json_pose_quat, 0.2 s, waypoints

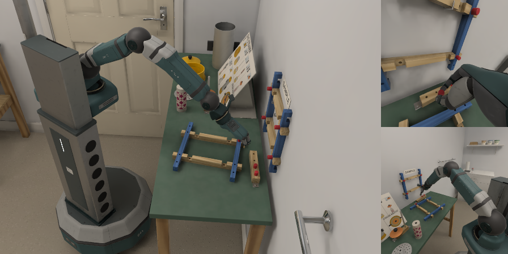R 232 -724 119, 44 -17 -88, -36 -93 0, 4, tips 15 32 124, 16 60 125, 7 44 67. Base. Camera -767 -1140 1095, 62 43 -65, 59 -81 2
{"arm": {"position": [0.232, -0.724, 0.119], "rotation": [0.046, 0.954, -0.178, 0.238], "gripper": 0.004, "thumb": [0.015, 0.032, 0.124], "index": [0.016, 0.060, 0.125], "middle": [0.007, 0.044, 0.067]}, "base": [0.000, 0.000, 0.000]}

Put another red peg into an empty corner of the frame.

{"arm": {"position": [0.227, -0.666, 0.129], "rotation": [0.044, 0.953, -0.181, 0.240], "gripper": 0.000, "thumb": [0.015, 0.036, 0.123], "index": [0.015, 0.058, 0.124], "middle": [0.007, 0.043, 0.068]}}
